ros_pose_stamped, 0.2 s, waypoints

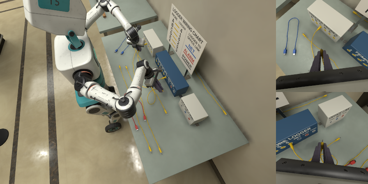R 504 -322 120, 39 -32 -86, -64 -77 0, 11. L 486 88 145, 24 30 -92, 79 -62 1, 11. Base. Camera 246 -732 973, 10 47 -88, 94 -33 -7
right_pose: {position: {x: 0.5037, y: -0.3222, z: 0.1196}, orientation: {x: 0.908, y: -0.327, z: 0.246, w: 0.088}}
right_gripper: {position: 0.0106}
left_pose: {position: {x: 0.4863, y: 0.0877, z: 0.1448}, orientation: {x: -0.881, y: -0.429, z: -0.180, w: 0.084}}
left_gripper: {position: 0.0106}
base: {forward: 0.0000, left: 0.0000, turn_left: 0.000}

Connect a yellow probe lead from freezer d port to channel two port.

right_pose: {position: {x: 0.5169, y: -0.1640, z: 0.1110}, orientation: {x: 0.956, y: -0.143, z: 0.255, w: 0.036}}
right_gripper: {position: 0.0000}
left_pose: {position: {x: 0.4977, y: 0.1537, z: 0.1114}, orientation: {x: -0.969, y: -0.144, z: -0.197, w: 0.026}}
left_gripper: {position: 0.0000}
base: {forward: 0.0006, left: 0.0000, turn_left: 0.000}
